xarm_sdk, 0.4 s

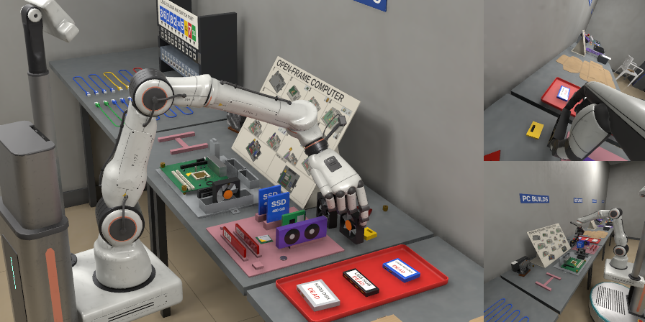R 608 -296 896, 27 -3 -96, -12 -99 -1, 48, tips 21 20 176, 21 115 178, 10 64 89, -14 60 79, -31 59 73. Base. Camera -632 -1629 1888, 50 76 -42, 83 -55 0
arm.set_servo_cartesian([607.8, -296.0, 895.7, -179.6, -15.8, -6.9])
arm.set_gripper_position(300)
arm.move_thumb(21.1, 20.0, 176.4)
arm.move_index(21.1, 114.9, 177.8)
arm.move_middle(9.6, 64.0, 88.7)
arm.move_ring(-14.2, 60.3, 79.4)
arm.move_little(-31.0, 59.4, 72.6)
base.move(0.0, 0.0, 0.0)

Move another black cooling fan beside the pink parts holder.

arm.set_servo_cartesian([602.3, -297.1, 886.1, -179.8, -14.8, -7.7])
arm.set_gripper_position(205)
arm.move_thumb(23.5, 46.7, 172.4)
arm.move_index(23.6, 88.3, 174.0)
arm.move_middle(9.6, 64.1, 88.6)
arm.move_ring(-14.6, 60.1, 79.2)
arm.move_little(-30.1, 58.9, 73.3)
